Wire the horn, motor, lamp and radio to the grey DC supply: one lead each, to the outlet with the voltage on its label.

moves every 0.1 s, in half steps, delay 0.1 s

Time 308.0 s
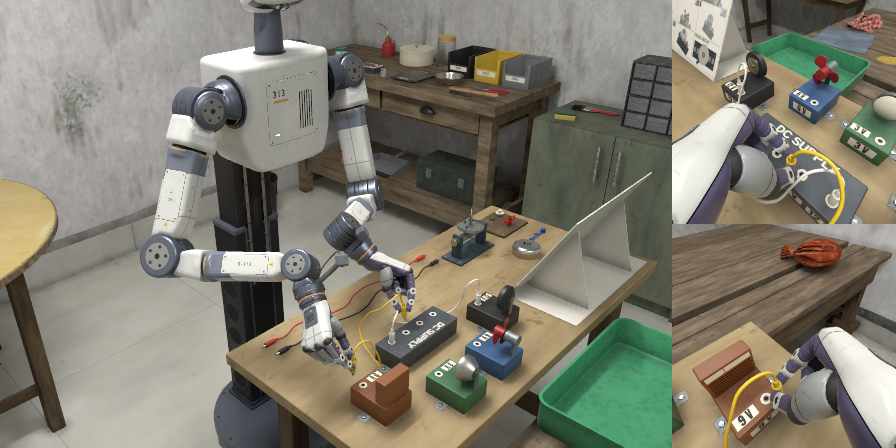C527 R508708506560579484474500403001t513535624i516557626m507545562r490543556l478541551e407677563 L539708555516579441403500474000t513463624i517442626m507455563r490457556l478458551e521684657

Lt504490497i501510497
Lt503490497
hold
hold
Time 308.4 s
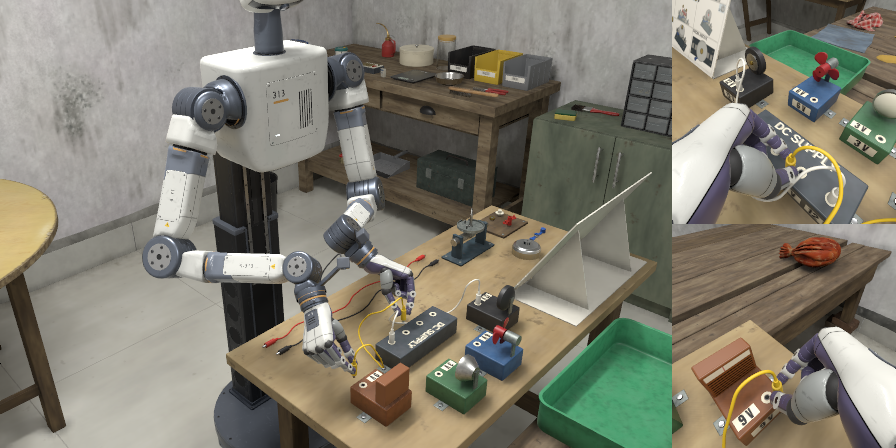C527 R509709506559579483473500404001t513535624i516557626m507545562r490543556l478541551e408678564 L539709554516579440403500474000t514464624i516442626m507455563r490457556l478458551e522684658

R508504497501500499500 L501502490e507496490
R517508494 L504506482501500501500e512490481
R521510492501500496500 L505508477e517488477
R520510494 L505510480502500504500e515490478
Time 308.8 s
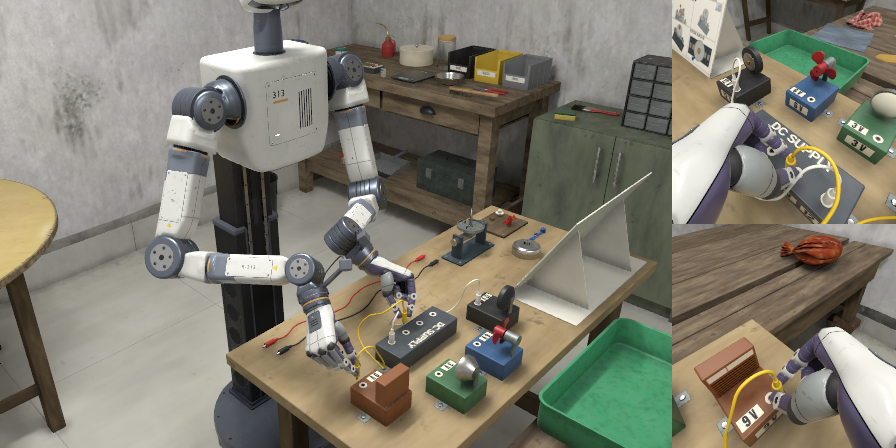C527 R511710505560578484473501404001t513535624i516557626m507545562r490543556l478541551e409678564 L540710552515579441403499474000t514464624i516442626m507455563r490457556l478458551e523684656

R511512497 L505510486e511494486
R507508498 L501508493
R503508500 L500506497
R500506500 L500508500
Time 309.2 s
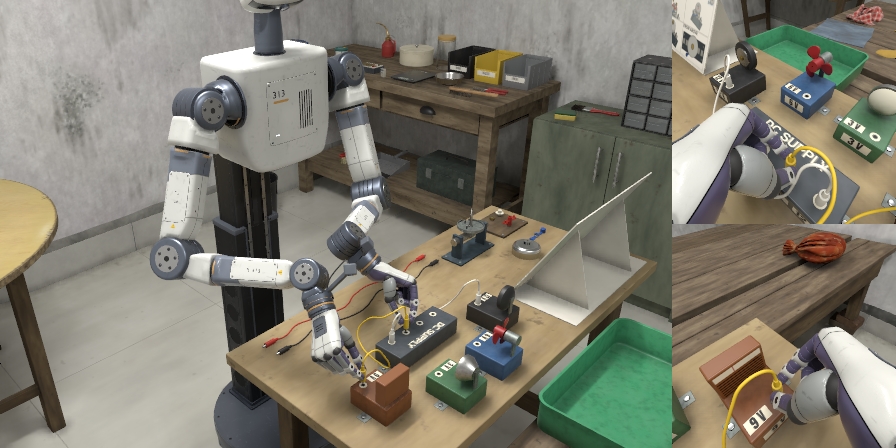C527 R513712505561578484473501404001t513535624i516557626m507545562r490543556l478541551e412679564 L540712550514579441403498474000t514464624i516442626m507455563r490457556l478458551e525682653

R500508500 L500510500
R500508500 L500508500
R500506500 L500506500
L500504500t502488497i502512496
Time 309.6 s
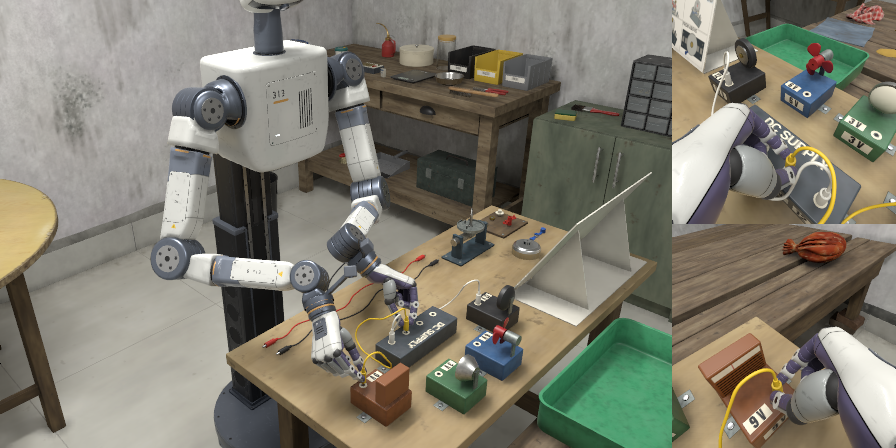C527 R513713505561577484473501404001t514535624i516557626m507545562r490543556l478541551e412679564 L540713550514579441403498474000t514464624i516442626m507455563r490457556l478458551e525682653

R500504500 Lt502486496i502514495
Lt503484495i503516494
Rt502512496i502488495 Lt503482493i503519493
R500504500t502517494i503483493 L500504500501500499500t504476490i505524489
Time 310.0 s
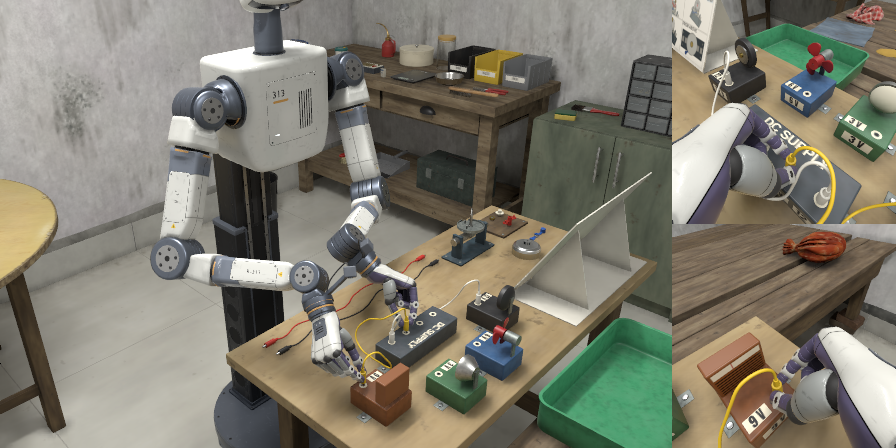C527 R513713505561577484473501404001t514535624i516557626m507545562r490543556l478541551e412679565 L540713550514579441403498474000t514463624i516442626m507455563r490457556l478458551e525682653

R501506499499500501500t503520492i504480491 L501506499t504474489i505526488
R501508499496500502500t503523491i504478490 L501508499500500497500
R503510500496500502500t503525490i504476489 L501510499501500496500
R500512500496500502500 L501512499
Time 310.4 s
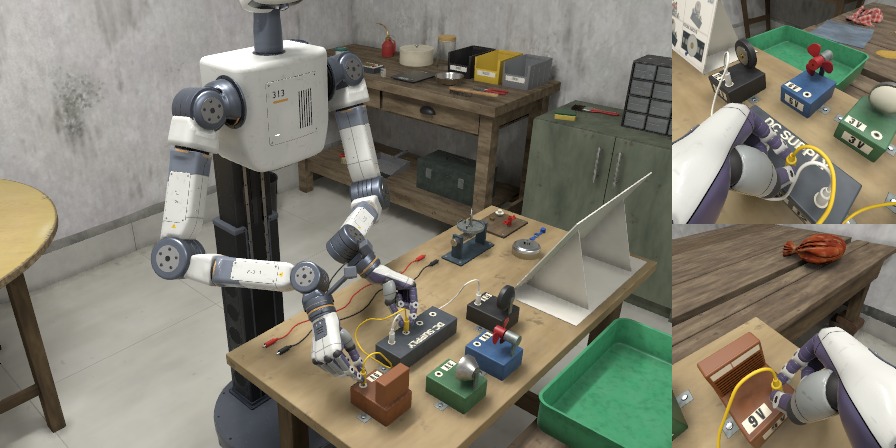C527 R513714505561577483473499404000t514536624i517556625m507545562r490543556l478541551e412679565 L540714550515579441403500474000t514463624i516443626m507455563r490457556l478458551e525682653

R500514497496500502500i503476489 L501514499503500497500
R500514497496500502500 L501516499503500497500
R500516497497500503500 L501516499501500496500e510496496
R500518497497500503500 L503516497503500497500e515494493
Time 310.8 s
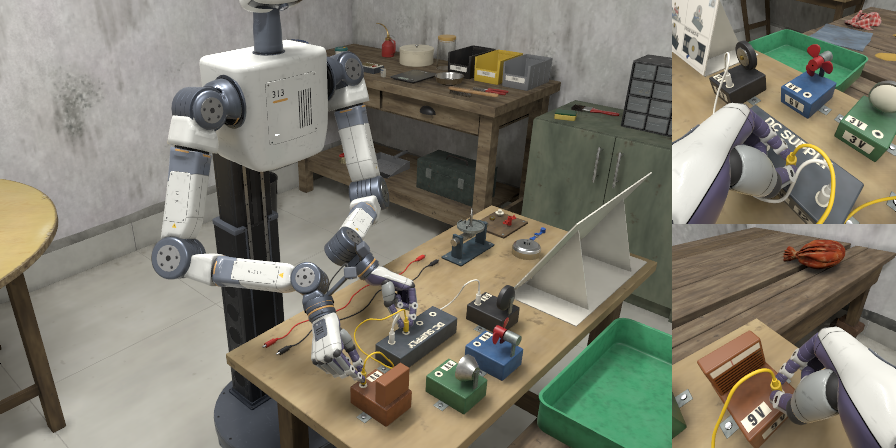C527 R513714505561577480474496404000t514536624i517556625m507545562r490543556l478541551e412680566 L540714550517579441403502475000t515463624i516442626m507455563r490457556l478458551e524682652

R500520497497500503500 L504518499504500496500e515494493
R500522497497500503500 L504520499504500496500e511496494
R501522496497500503500 L504522498
R501522496497502503500 L504522498504500498500
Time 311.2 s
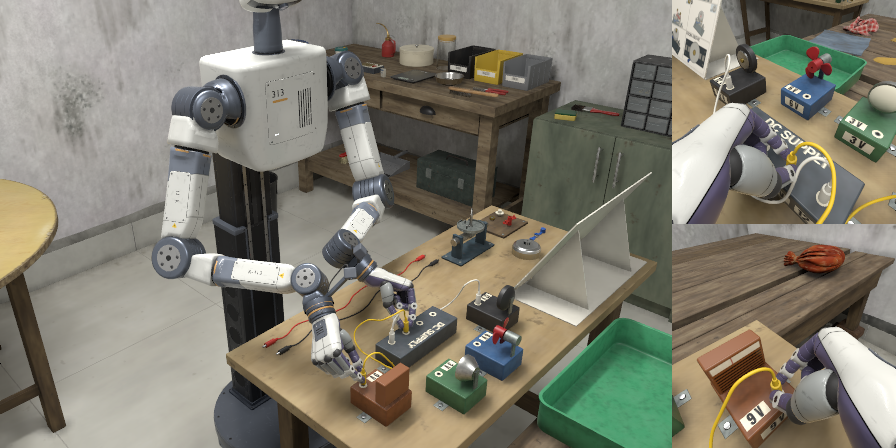C527 R513715505561576478474493404000t515536624i517556625m507545562r490543556l478541551e412680567 L540715550520578441403506475000t516463624i516442626m507455563r490457556l478458551e527681651

R500522494
hold
L504516496
hold
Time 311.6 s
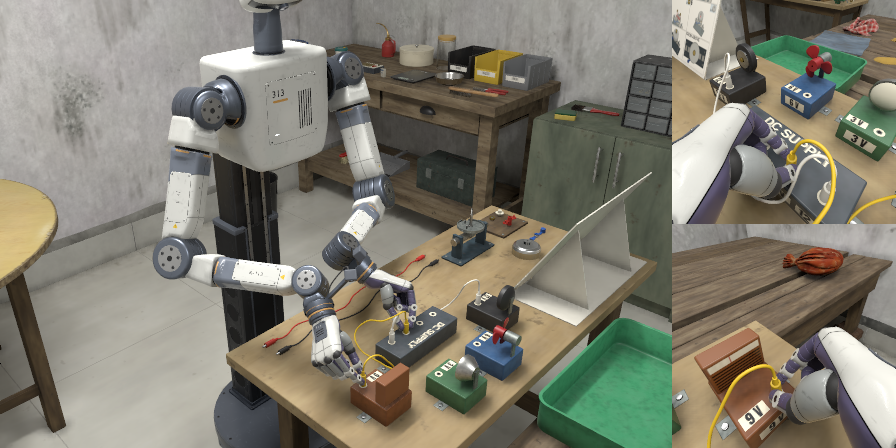C527 R513716505560576477473492404000t515536624i517556625m507545562r490543556l478541551e412681567 L540716550520579442403507475000t516463624i516442626m507455563r490457556l478458551e527681651

hold
R501510496504500501500 L504508499501498504500
R501504496508500500500 L506504497499498507500
R501500496510500498500 L506500497499500510500
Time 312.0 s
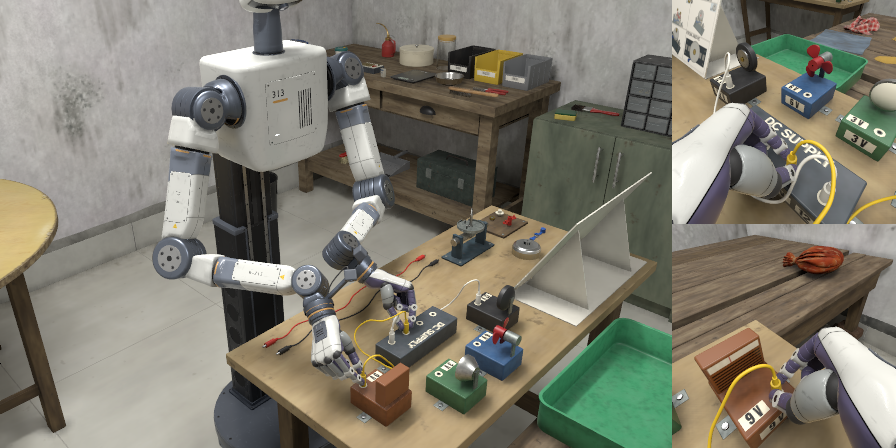C527 R513716505561577478473493404000t515536624i517557626m507545562r490543556l478541551e412681567 L540716550520579442403505474000t516463624i516442626m507455563r490457556l478458551e527681651

R501496496510500498500 L504496498499500507500
L504496498499500504500
Rt502521492i503479490
Rt502513495i501486494l500501500
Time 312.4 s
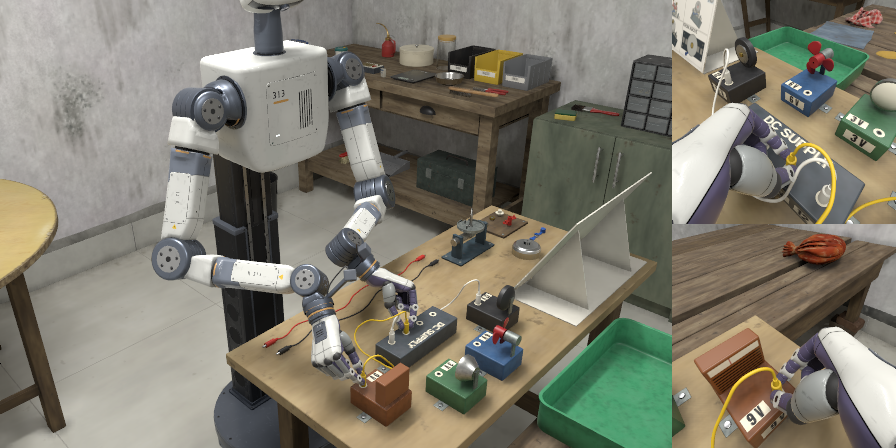C527 R513715505561577482473499404000t514536624i517556625m507545562r490543556l478541551e412680566 L540715550516579441403501474000t515463624i516442626m507455563r490457556l478458551e528681652

Rt502510497i501489496
Rt502511497
Rt501506498i501494498 Lt503477491i504523490m500500501l500501501
Rt500501500i500499500l500499500 Lt502489496i502511495m500501505r500502504l501502503
Rt500498500i500502500 Lt501504499i500497499m500501510r500503508l501502506
Rt500497500i499504500 Lt501508500i499492500m500500506r500501505
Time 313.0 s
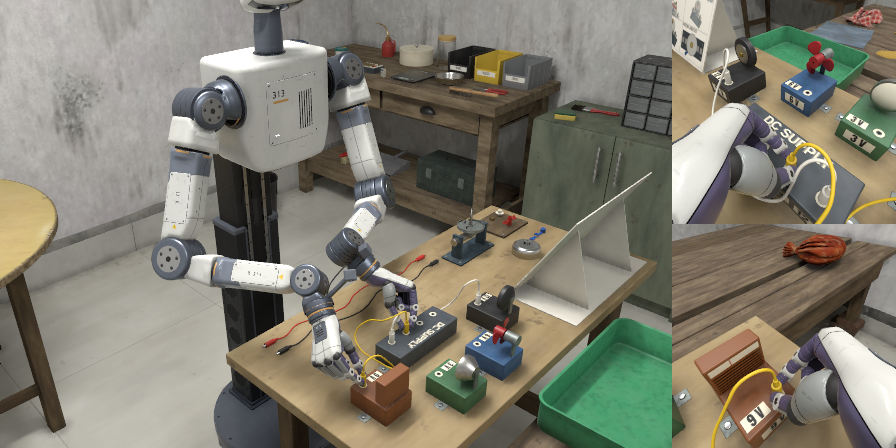C527 R513715504561577482473499404003t513534624i516557626m507545562r490543556l478542551e412680566 L541715550516579441403500474000t515464624i516442625m507456566r490458558l478460553e528681652

Rt501494499i499508499m500500502r500499502l501500501 Lt501509500i499492500m500500503r500500503l500501503
Ri499507500m500497504r500496504l501497503 Lm500500502r500500502l500500502
Rt501497500m499500505r500499505l501498505 Lt500502500i499499500m500501503
Rm500498506r500499503l500499503 Lm499500502r500500502l501500502
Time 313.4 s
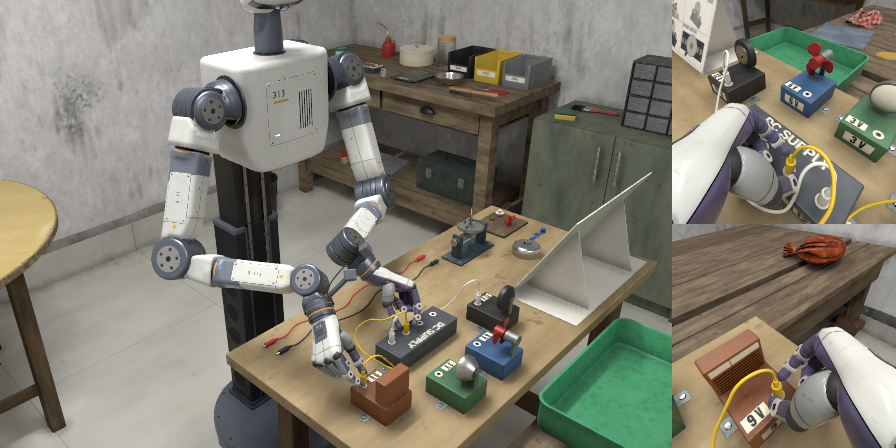C527 R513715504561577482473499404011t514528624i515565625m507543565r490541559l478539553e412680566 L541715550516579440403501474012t515473624i515434625m507456572r490459564l478461557e528681652

R499496501499498501500m500500507r500501504l500500502 L500496503503502500500m499500502r500500502
R496488501499496507500r500500504l500500502 L499486507508504497500
R490474504496494516500m499501504 L500472514515508495500m500500501l500500501
R485462507495490523500r500500502l501500502e488482472 L500460523524512492500
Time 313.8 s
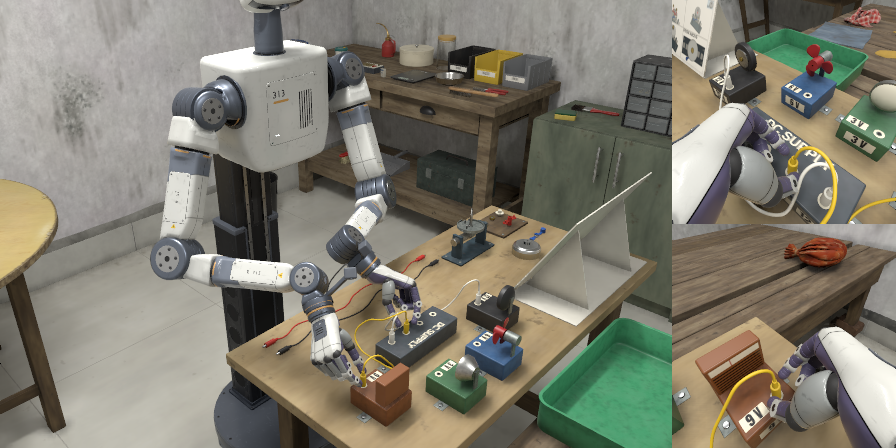C527 R512714505559579482475497403012t514528624i515566625m507543573r490541564l478539556e411679565 L541713551516581443403503476012t515472624i515434625m506457574r490459566l479461559e529681652

R479454516492486528500e484476465 L505450538532516489500
R472446523489482537500r500499501l500500502 L510444556539518488500
R465448533490480543500r500499501l500500502 L517448572542520488500e554486519
R461454540490480543500 L523456583544522486500
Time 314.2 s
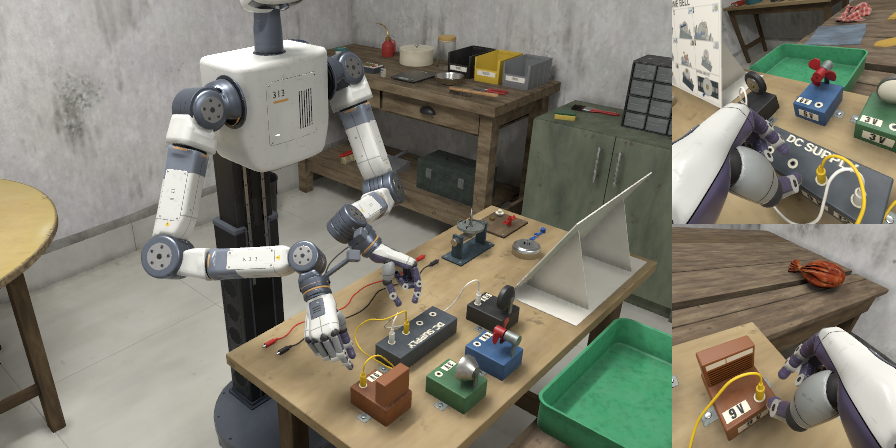C527 R507704508542589482487487402012t514528624i515566625m506543574r490541565l479539559e409675559 L542703560516591461401513489012t515472624i515434625m506457574r490459566l479461560e534679653

R460462545490480543500 L527466590542522488500
R459470549490480543500 L529474594542520488500
R457478550488480544500 L532482597541518486500
R456486555488480544500 L533488601539518488500e516508570
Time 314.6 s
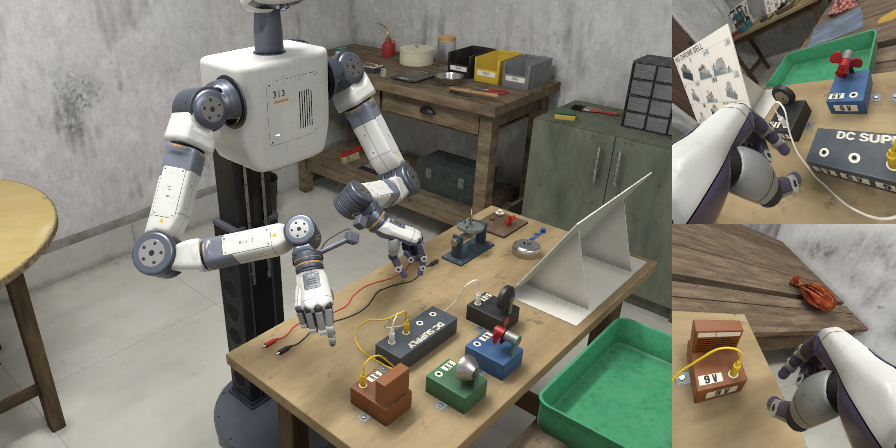C527 R498697517518596479506478403012t514528624i515566625m506543574r490540566l479539560e405671554 L547697579521597485403522509012t515472624i515434625m506457574r490459566l479461560e545677661

R457494556490480543500e490486487 L535496600539520488500e489520584
R457502559490480543500e493490490 L533504601539520488500e488518588
R456510557490480543500e494494494 L535510600538518487500e496508588
R459520557490480543500 L535516600538518487500e489506592
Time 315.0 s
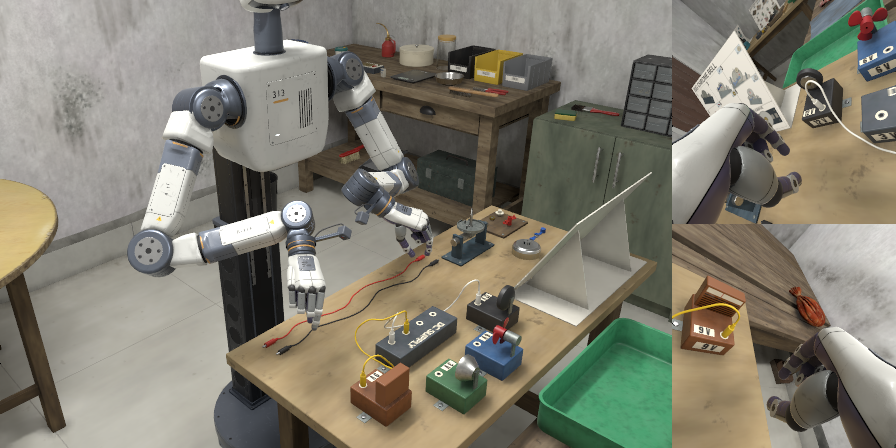C527 R488696528493596471527474407012t514528624i515566625m506543574r490540566l479539560e403669552 L554696601528596508407525529012t515472624i515434625m506457574r490459566l479461560e546679676

R462526555490480543500 L535522597539518488500e478504595
R463534553488480544500 L534530594539520488500e468502597
R466542550488480544500 L531538588539520488500e462498594
R470550546490480543500e505520527 L530546584541520486500e459496589
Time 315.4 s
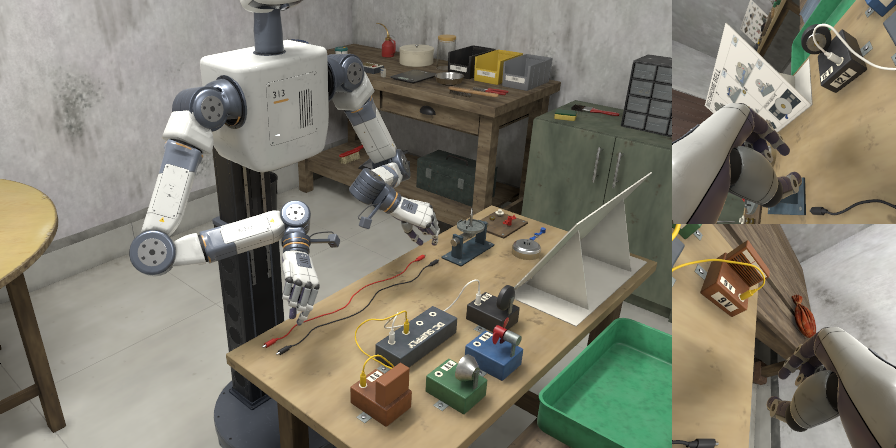C527 R479702539470587461547478414012t514528624i515566625m506543574r490540566l479539560e402669553 L561701621538588529414522547012t515472624i515434625m506457574r490459566l479461560e542680695

R475556540490480543500e501532545 L526556577542520485500e470490577
R478564534490482543500e498536557 L523566569544522486500e493482560
R485564527489482540500e498532557 L518568551541522486500
R490564519491484536500e501526551 L513566535537520488500
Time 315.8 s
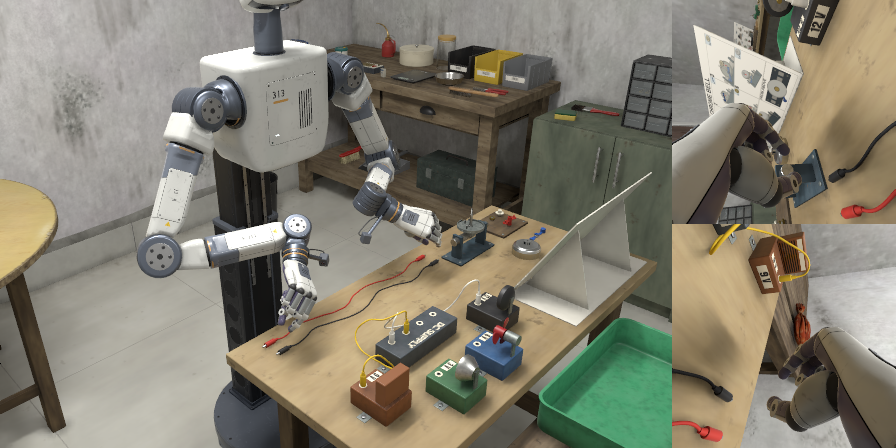C527 R473713546452572449563487423012t514528624i515566625m506543574r490540566l479539560e402674560 L567712636551573546424512564012t515472624i515434625m506457574r490459566l479461560e537678711

R495554511495488526500e499522544 L508558521528514491500
R497544506496494513500e498516534 L502548510515506495500
R499528501499496504500 L500532503
R500514500 L499514501500502500500
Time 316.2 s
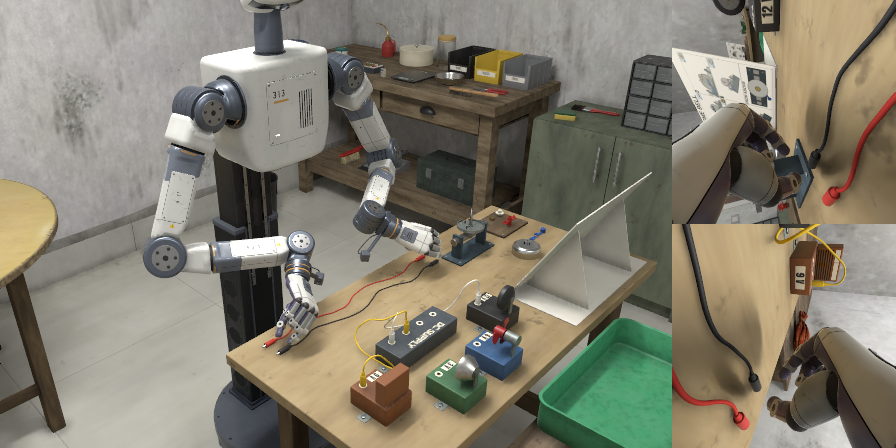C527 R472722548446562443569495428012t514528624i515566625m506543574r490540566l479539560e403679569 L568722640559561553430505571012t515472624i515434625m506457574r490459566l479461560e538676713

R500504500
L500500500500500500500
hold
hold
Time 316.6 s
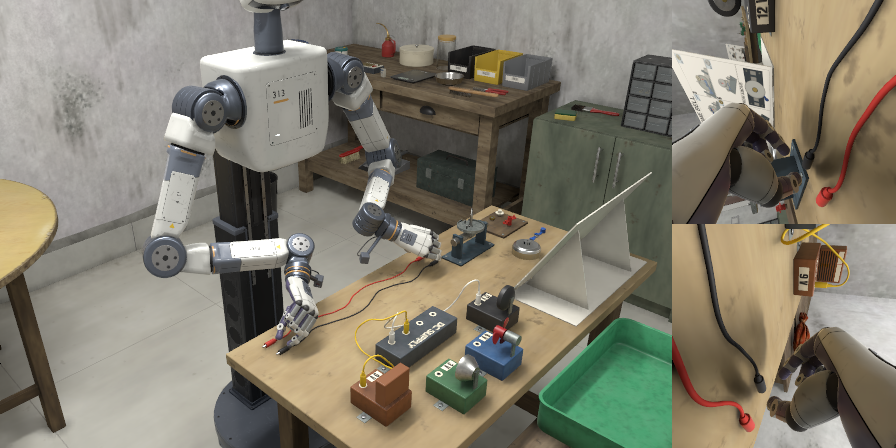C527 R472723548446562443570495429012t514528624i515566625m506543574r490540566l479539560e402679570 L568723641559561553431505572012t515472624i515434625m506457574r490459566l479461560e538676713

R501508499 L500508500
R501518499 L500520500
R501524499 L499526501500502500500
R501524499 L499526501
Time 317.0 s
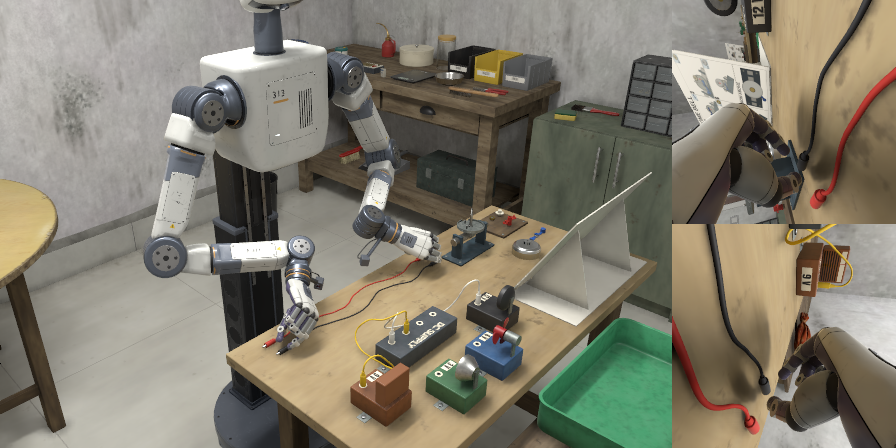C527 R472726548446562443570495429012t514528624i515566625m506543574r490540566l479539560e403679570 L568726641559561553430505572012t515472624i515434625m506457574r490459566l479461560e537677712

R501520499 L499520501
R500514500 L500514500
R500508500 L500508500
hold
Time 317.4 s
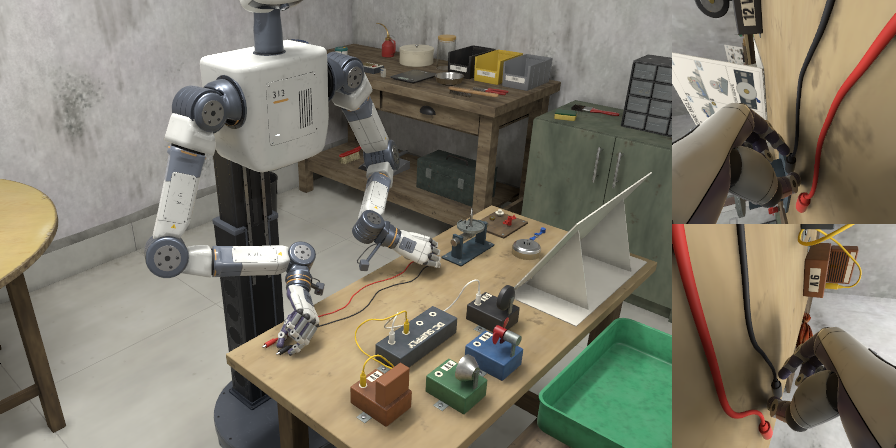C527 R472729548446562443570495429012t514528624i515566625m506543574r490540566l479539560e403680571 L568729641559561552431505572011t514472624i515434625m506457574r490459566l479461560e536677712

Rt502500500
Lt503500501
Rt503500501
Rt502504501i501495500 Lt503495500i501505500
Rt502504500 Lt502494500
Rt502506500i501494500 Lt502494500i500505500
Rt502506500i500495500 Lt502494500i500505500
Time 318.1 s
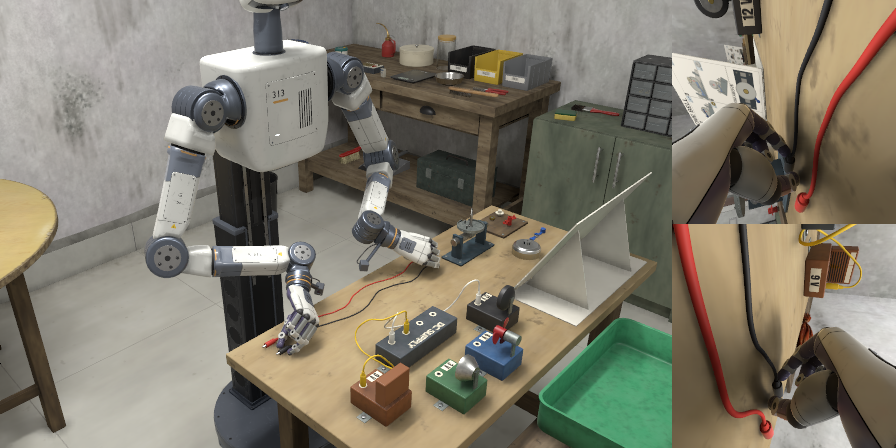C527 R472729548446562443570495429008t513530625i516562626m506543574r490540566l479539560e403680571 L568729641559561552431505572007t513470625i516437626m506457574r490459566l479461560e536677712

Rt502506500i500494500 Lt502494500i500506500
Rt501506500i500493500 Lt502494500i501506500
Rt502503499i501497499 Lt502498499
Rt503510497i502490496m500500499r500500499l500500499 Lt503491497i502511496m500500499r500500499l500500499
